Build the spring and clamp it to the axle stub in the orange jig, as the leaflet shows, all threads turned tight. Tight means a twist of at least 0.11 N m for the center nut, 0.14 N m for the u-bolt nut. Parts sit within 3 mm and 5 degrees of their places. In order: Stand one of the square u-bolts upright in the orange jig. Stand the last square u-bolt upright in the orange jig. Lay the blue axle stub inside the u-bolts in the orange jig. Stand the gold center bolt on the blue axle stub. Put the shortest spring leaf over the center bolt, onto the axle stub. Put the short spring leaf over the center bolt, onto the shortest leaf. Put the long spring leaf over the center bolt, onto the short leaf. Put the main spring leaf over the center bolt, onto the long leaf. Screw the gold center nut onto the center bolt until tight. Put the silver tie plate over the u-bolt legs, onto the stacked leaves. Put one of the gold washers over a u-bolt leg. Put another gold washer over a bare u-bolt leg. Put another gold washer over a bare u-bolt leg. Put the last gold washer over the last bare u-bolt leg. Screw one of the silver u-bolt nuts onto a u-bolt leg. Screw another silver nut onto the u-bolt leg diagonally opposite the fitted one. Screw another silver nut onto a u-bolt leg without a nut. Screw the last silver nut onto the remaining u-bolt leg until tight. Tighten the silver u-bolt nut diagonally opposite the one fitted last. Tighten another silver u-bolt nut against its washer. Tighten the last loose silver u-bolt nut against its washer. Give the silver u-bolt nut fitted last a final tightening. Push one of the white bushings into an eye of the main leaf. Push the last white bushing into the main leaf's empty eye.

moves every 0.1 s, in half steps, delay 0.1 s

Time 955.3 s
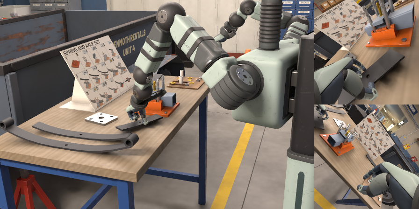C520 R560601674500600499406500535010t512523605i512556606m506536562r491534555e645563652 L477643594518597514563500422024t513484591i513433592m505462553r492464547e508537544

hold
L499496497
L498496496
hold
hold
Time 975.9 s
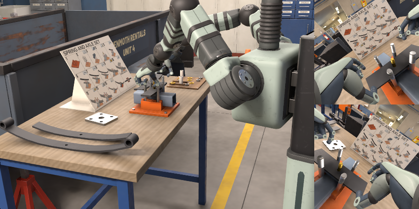C520 R499616660491595470407502537035t513507594i513572595m506537562r491534555e594550653 L484614624511595529594499465035t512493594i513428594m505463562r492466555e519530545

R501496498
L501498498
hold
hold
hold
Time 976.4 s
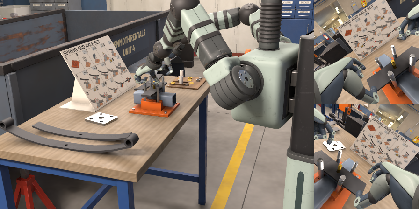C520 R499615660491595470407502537035t513507594i513572595m506537562r491534555e594550653 L484613624512595529594499465035t512493594i513428594m505463562r492466555e519529545

Rt500499502i499502503
Rt501494508i499507508
Rt502488510i500513509
Rt501485507i501513506
Ri501506502
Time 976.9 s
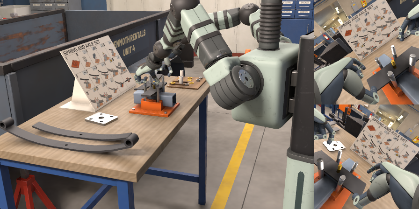C520 R499615660491595470407502537049t514498602i512583603m506537562r491534555e594550653 L484613624512595529594499465035t512493594i513428594m505463562r492466555e519529545

Rt499495500i501503500
Rt499498500i500501500
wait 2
Rt500499500 Li500500501
Lt501502504i500497505
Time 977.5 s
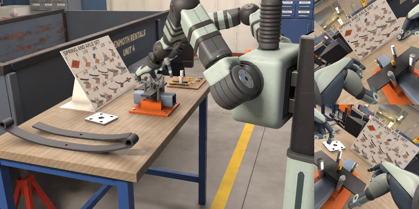C520 R499615660491595470407502537060t513490603i513589604m506537562r491534555e594550653 L484613624512595529594499465035t512493594i513428594m505463562r492466555e519529545

Lt502508509i499491509
Lt502514510i500487509
Lt502514506i501487505
Lt499510501i501493501
hold
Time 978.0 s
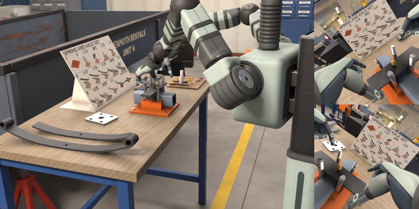C520 R499615660491595470407502537061t513489603i513589604m506537562r491534555e594550653 L484613624512595529594499465052t514503603i512415604m505463562r492466555e519529545

hold
hold
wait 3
R500500500t500501500 L498498499t500498501
R501504513503502499500t500505501i500497501 L490492505499504502500t500491501i500504501
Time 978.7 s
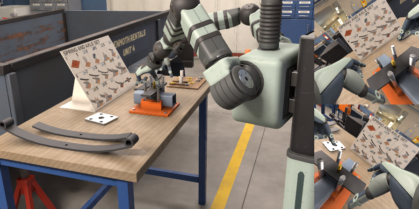C520 R499615660491595470407502537061t513489603i513589604m506537562r491534555e594550653 L484613624512595529594499465060t513510603i513411604m505463562r492466555e519529545

R504512531506508499500t500508501i500493501 L479486515498508503500t500487501i500507501
R503522554510514499500t500511501i500490501 L465478528494514506500t500486501i500510501
R505528574512518500500t500511501i500489501 L452470538493518507500t500493500i500510500
R506534587513522499500i500494500 L445464545492522509500t500495500i500506500
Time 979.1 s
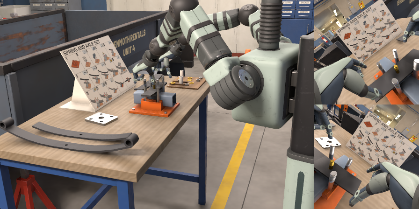C520 R499617667490596474409501542051t513495604i513582605m506537562r491534555e593551653 L480610628511596526592500460045t513499604i513418605m505463562r492466555e518531546

R506538590513524499500i500495500 L442464546494522510500t500497500i500506500
R505542577513520499500t500503498i500496500 L449468539494520510500t500496500i500505500
R505542555510514499500t500498500i500495500 L459474531495516508500t500488499i500513500m500500498r500500499
R502538530507510500500t500512500i501483499m500500498r500500499 L472480522498510506500t500499500i500502500m500500501r500500501
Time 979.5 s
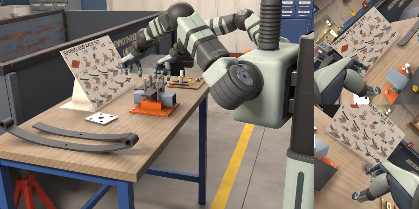C520 R500626686487598485417498555039t513504605i513574605m506537562r491534555e589556654 L468603638508598519584503446036t513494604i513427605m505463562r492466555e516538552

R502530511t500501500i500499500m499500500r500500501 L482486512500506504500m500500501
R502514501 Li500495500m500500501r500500501
Rt499497499r500500501 L499496497
R500498496m500500501
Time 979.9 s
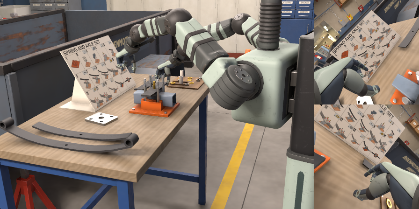C520 R500633691487598488419497559032t513508605i513568605m505537562r491534556e587560655 L463600641506598516581505441033t513492605i513429605m505463563r492466556e515543555

hold
hold
hold
B500498501
B502493503
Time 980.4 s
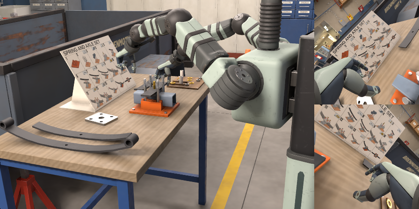C520 R500633691487598488419496559035t512507604i513572605m505537562r491534556e587560655 L463600641506598517581505441034t513493605i513428605m505463562r492466556e515543555

B504485505
B505476508
B507468511
B509461513
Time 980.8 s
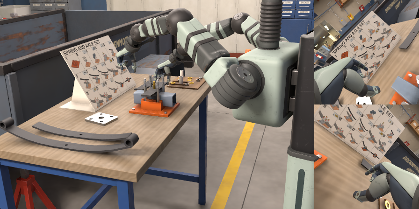C520 R500633694487598488419496558035t512507604i513572605m505537562r491534556e588560660 L464600644506598517582505443034t513493605i513428605m505463562r492466556e517543559

B510455515
B511450518
R503498499 B513445520
B514441521
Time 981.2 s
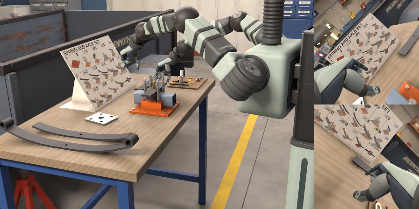C520 R500633708488598487416496554035t512507604i513572605m505537562r491534556e589560677 L467600656505598517584505446034t513493605i513428605m505463562r492466556e523543573

B514438522
B515436522
B515435522
B515436522
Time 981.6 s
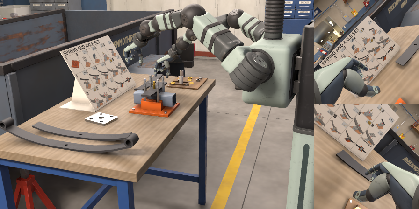C520 R500633726489598486413496549035t512507604i513572605m505537562r491534556e590560702 L469600673503598517587505452034t513493605i513428605m505463562r492466556e531543594

B514437523
B514440522
B513443520
B512448518
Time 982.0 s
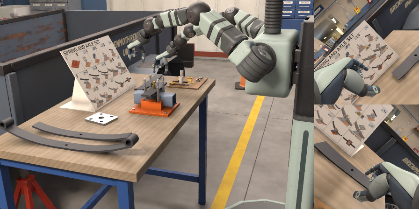C520 R497633745489598486410497543035t512507604i513572605m505537562r491534556e590560727 L471600690502598517591505458034t513493605i513428605m505463562r492466556e537543615

B511453516
B509459514
B508465512
B506473510
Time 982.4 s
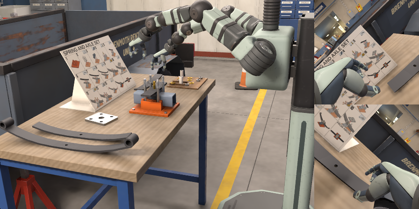C520 R495633760490598485408497538035t512507604i513572605m505537562r491534556e588559746 L471600704501598517592505462034t513493605i513428605m505463562r492466556e541542631

B504481507
B502489504
hold
hold
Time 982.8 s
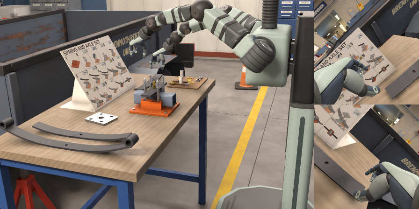C520 R494633766491598485407497536035t512507604i513572605m505537562r491534556e587559754 L471600709501598517593505464034t513493605i513428605m505463562r492466556e543542638

hold
hold
hold
hold
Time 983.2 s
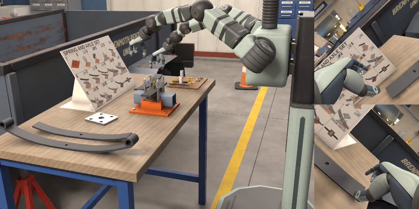C520 R494633766490598485407496536035t512507604i513572605m505537562r491534556e587560754 L471600708501598518593505464034t513493605i513428605m505463562r492466556e543542638

hold
hold
R503508502 L502516497
R506518509 L503536499
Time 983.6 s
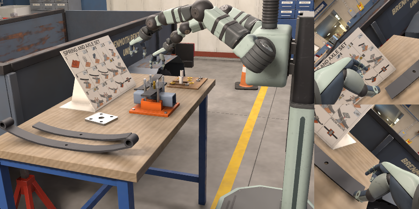C520 R494633766490598485407496536035t512507604i513572605m505537562r491534556e587560754 L471600709501598517593505464034t513493605i513428605m505463562r492466556e543543639

R505524510 L503562502
R502518504 L503582502
R501510498 L503596502
L503596502
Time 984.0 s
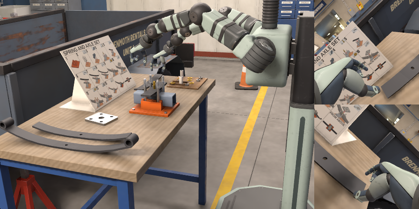C520 R494637768491598485407497536035t512507604i513572605m505537562r491534556e587562755 L471610710501598517593505464034t513493605i513428605m505463562r492466556e541547640

L503586502
L504570500
L503548499
L502528497
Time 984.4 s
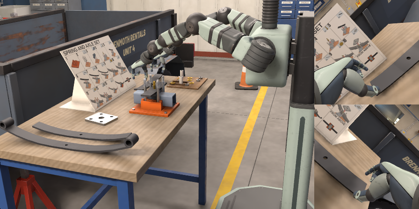C520 R494638768490598485407497536035t512507604i513572605m505537562r491534556e587562755 L471631711501598517593505464034t513493605i513428605m505463562r492466556e538557643

L502512497e489520498
L502504497e489516495
hold
hold
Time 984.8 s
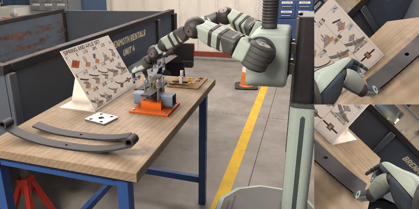C520 R494638768490598485407496536035t512507604i513572605m505537562r491534556e587562755 L471636711501598517593505464034t513493605i513428605m505463562r492466556e536560643

hold
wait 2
R502510497500502500500 L502508497
R502520497 L502520497
R502526497 L502528497
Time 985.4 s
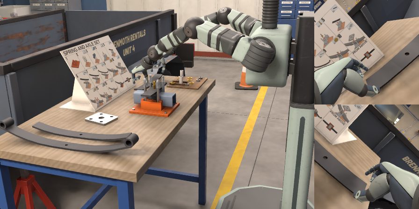C520 R494639768490598485407496537035t512507604i513572605m505537562r491534556e586563755 L471636711501598517593505464034t513493605i513428605m505463562r492466556e536561643

R502526497 L502526497
R502522497 L502520497
R501512498 L500512496502502501500
R501504498
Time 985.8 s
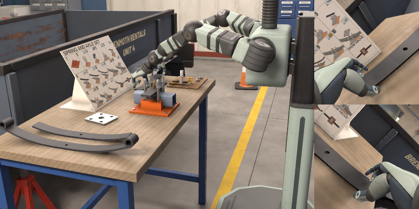C520 R494644768491598485407497537035t512507604i513572605m505537562r491534556e585566755 L471642711501598517593505464034t513493605i513428605m505463562r492466556e535564644

R502500497 L500500496
R502498497
hold
hold
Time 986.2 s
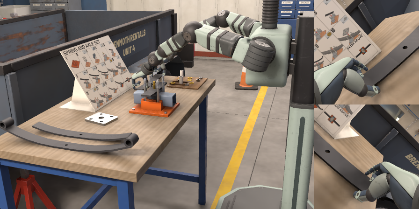C520 R494645768490598485407497537035t512507604i513572605m505537562r491534556e585566755 L471643711501598518593506464034t513493605i513428605m505463562r492466556e535565643

hold
Rt501504500i500497500 Lt500496500i500504500
Rt501506500i500495500 Lt500494500i500505500
Li500505500
Rt500505500i500495500 Lt500495500i500505500
Rt500504500i500495500 Lt499500500i500505500
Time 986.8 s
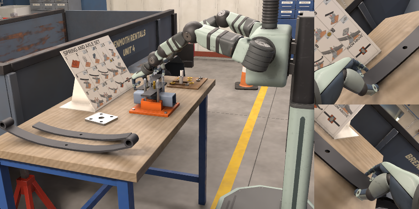C520 R494645768490598485407497537027t513512604i513567605m505537562r491534556e585566755 L471643711501598518593506464027t513488605i513433605m505463562r492466556e535565643

Rt499500500i500499500 Lt500492499i501508499m500500499r500500499
Rt501509499i501490499m500500499r500500498 Lt501482497i502517497m500500497r500500497
Rt501519496i502481496m500500497 Lt502474494i503524494
Rt502526494i503475493r500500497 Lm500500497
Rm500500497 Lt502474493i503526493m500500497r500500498
R502496497t502526493i503474493m500500497r500500498 Lr500500498
R502492497t502527493r500500498 L504494498m500500497r500500498
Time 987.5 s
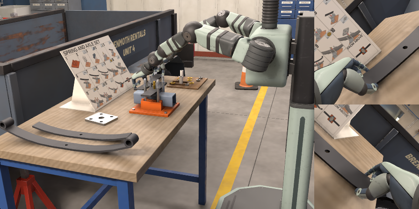C520 R494645768490598485407497537024t513514604i513565605m505537559r491534553e585566755 L471643711501598518593506464024t513486604i514435605m505463558r492466552e535565643

R502488497m500500497r500500498 L504488498r500500498
R502484497r500500498 L504484498
R502478497 L502482497t502474493i502526492m500500498r500500498
R501474498m500500498r500501498 L499476497
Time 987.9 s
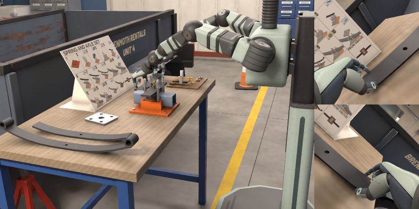C520 R495644768491598485407497537024t513514604i514565605m505537556r491534551e586566755 L471641711501598518593505464018t514482604i515440605m505463556r492466550e535564643

R500470496 L500470496m500500498r500499498
R503466495 L503466495
R502470497m500501498r500501498 L503472495
R501480498 L502480497t501476492m500499499r500499499
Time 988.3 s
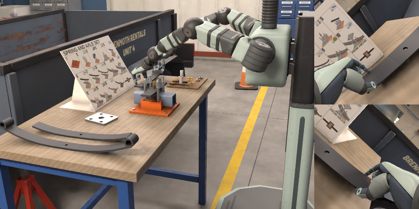C520 R494638768490598485407496537024t513514604i514565605m505537554r491535549e587563755 L471636711501598518593506464017t514482604i515440605m505463554r492465548e536560642

R502490497
hold
hold
hold
hold
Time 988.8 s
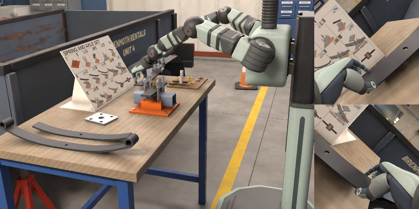C520 R494637768490598485407497537025t513514604i514565605m505538553r491536547e587562755 L471635711501598518593505464018t514481604i515440605m505462553r492464547e536559642

R502490482 L502488482
R499484464 L499482464
R497474441 L497474441500500500500
R495468426t504527493 L497468424
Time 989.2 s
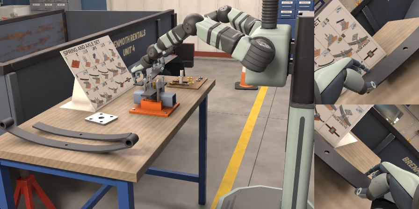C520 R494636763490598485407496537025t513514604i514565605m505538553r491536547e587560754 L471633706501598518593506464018t514481604i515440606m505462553r492464547e535556640

R494464413498500499500 L495462411498500499500
R494464406e484480478 L492462405
R493462403 L492462405
R493460403498500499500 L493460403
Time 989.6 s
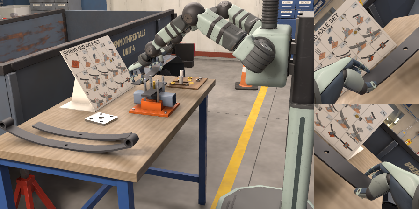C520 R492629745491598484407497537025t514514605i514565605m505538553r491536547e585554751 L469626688501599517593505464018t514481604i515440606m505462553r492464547e534544628

R493460403 L493458403
R493462403 L493460403498500499500
R493462403 L493460403
R493462403498500499500 L493460403
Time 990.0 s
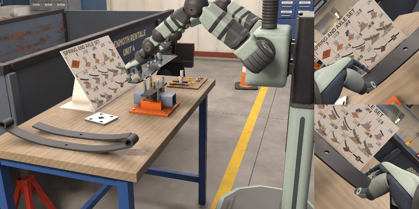C520 R491622725491598484407498537025t514514605i514565605m505538553r491536547e581548743 L467619668502599516593504464018t513481604i515440606m505462553r492464547e535535612

R493462403 L495460404498502499500
R493462403498500499500 L494462406
R495462404 L494460406
R494462406498500499500 L494460406497500501500
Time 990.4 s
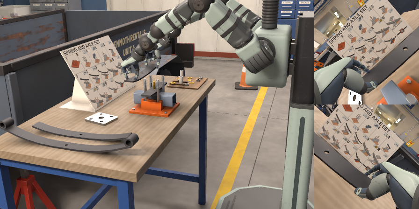C520 R489614705492598483407499537025t514514605i514565605m505538553r491536547e576542732 L465611647503599516593503464018t514481604i515440606m505462553r492464547e538529597

R494462406e474492441 L496460407
R497464408e477494440 L499462409498500499500
R511470417498500499500 L510466418
R524474430 L523472431
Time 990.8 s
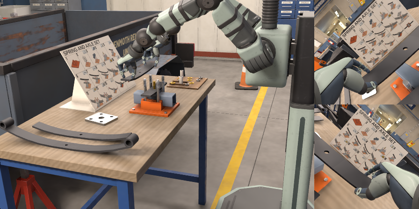C520 R487608685492598483407499537025t514514605i514565605m505538553r491536547e571539719 L464604627503599514593502464018t513481604i515440606m505462553r492464547e543525584

R534482451 L533480452
R537488469 L537486472
R533494486 L534492484
R530496491 L530496491
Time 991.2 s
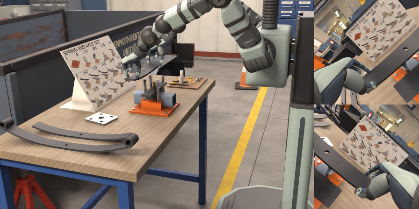C520 R494605675493598483407499537025t513514605i514565605m505538553r491536547e572536713 L470601617503599514593502464018t513481604i515440606m505462553r492464547e550523576

R535498489 L535500489
R542500487 L542502487
R536504488 L538504489
R523506494 L525504495
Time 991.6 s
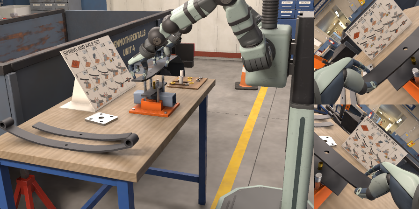C520 R501605672492598483407499537025t514514605i514565605m505538553r491536547e574533714 L477602614503599514593502464018t513481604i515440606m505462553r492464547e555521572

R511504498 L513504499
R504502500
hold
hold
